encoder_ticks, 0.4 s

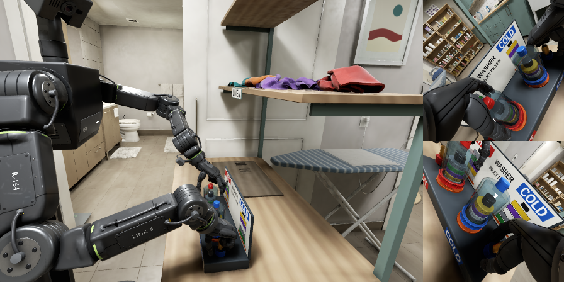R joints 4 29 -5 102 35 -66 -9, 494 -274 54, -1 -1 -100, 94 33 -1, 39, tips 13 15 105, 20 67 105, 5 67 105, -8 34 50, -18 33 45. L joints 78 11 -106 92 40 -60 78, 508 -78 119, -1 0 -100, -92 38 2, 70, tips 12 1 104, 20 -83 105, 5 -81 105, -8 -34 50, -18 -34 45. Torso joints 802. Base. Camera 366 -722 493, 21 94 -27, 98 -21 2
2094,2373,1990,3214,2441,1293,1943,39,13,15,105,20,67,105,5,67,105,-8,34,50,-18,33,45,2937,2176,843,3096,2502,1370,2932,70,12,1,104,20,-83,105,5,-81,105,-8,-34,50,-18,-34,45,802,0,0,2048

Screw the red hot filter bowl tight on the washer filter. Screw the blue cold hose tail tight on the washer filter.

2267,2508,1830,3002,2903,1229,1353,41,13,13,105,20,66,105,5,67,105,-8,34,55,-18,33,49,3010,2004,741,2982,2645,1144,3394,68,12,1,104,20,-80,105,5,-80,105,-8,-34,55,-18,-33,48,803,0,0,2048
